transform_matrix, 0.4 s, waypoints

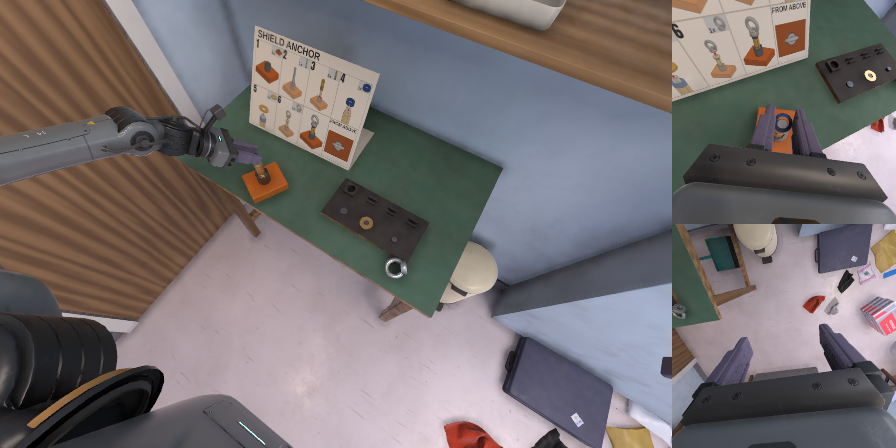R 448 -437 333, 1 1 -100, 1 -100 -1, 94. L 494 489 156, 62 -38 -69, -52 -85 0, 26. Base. Head 33 66. Camera 210 33 770, 34 22 -91, 55 -84 0
right matrix: 1.000 0.014 0.012 0.448 0.014 -1.000 0.012 -0.437 0.013 -0.012 -1.000 0.333; gripper: 0.094
left matrix: 0.586 -0.523 0.619 0.494 -0.359 -0.852 -0.381 0.489 0.726 0.001 -0.687 0.156; gripper: 0.026
base: 0.000 0.000 0.000
head: 0.576 1.149

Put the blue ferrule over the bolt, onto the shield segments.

right matrix: 1.000 0.014 0.013 0.448 0.014 -1.000 0.013 -0.437 0.013 -0.012 -1.000 0.333
left matrix: 0.585 -0.532 0.612 0.494 -0.371 -0.847 -0.381 0.490 0.721 -0.004 -0.693 0.146; gripper: 0.021
head: 0.573 1.149
